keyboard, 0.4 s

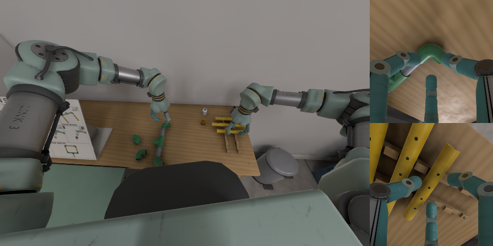R 267 556 373, 0 100 -2, -6 -2 -100, 45, tips 0 -24 147, 29 17 147, -29 17 147. L -119 526 427, 0 100 0, 32 0 95, 34, tips 0 25 146, 22 -13 146, -21 -12 146. Base. Head -7 53. Camera 600, 0 80 60, 100 0 0

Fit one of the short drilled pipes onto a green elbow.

R> d1 f7 s1 L> a1 f23 q1 j1 x11 thumb 0 -4 0 index -4 2 0 middle 4 2 0
